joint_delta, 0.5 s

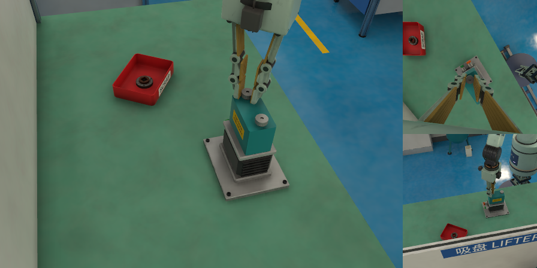R joints -36 34 114 0 32 -90, 592 402 200, 0 0 -100, -82 -58 0, 24. Torso joints 166. Base. Camera 102 818 732, 58 -36 -73, -50 -87 3

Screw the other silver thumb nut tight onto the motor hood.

R500501499498500727476 B500500500
